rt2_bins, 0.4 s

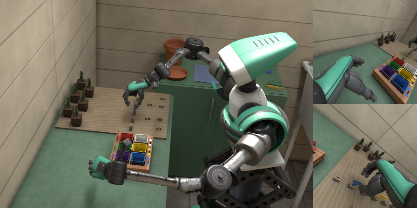R 519 -214 970, 10 -2 -100, 97 -21 10, 26, tips 15 26 125, 23 67 125, 6 67 125, -10 40 66, -21 39 60. L 621 251 983, -34 -61 -72, -87 49 0, 96, tips 15 12 123, 21 -106 124, 4 -106 125, -13 -107 122, -28 -104 102. Base. Camera 632 1388 1964, -12 -84 -52, -99 9 7

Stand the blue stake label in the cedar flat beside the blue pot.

0 128 129 114 128 128 126 229 128 135 128 128 122 128 128 122 128 128 128 128 128 128 128 128 128 128 128 128 128 0 128 128 128 128 128 128 128 128 128 128 128 128 128 128 128 128 128 128
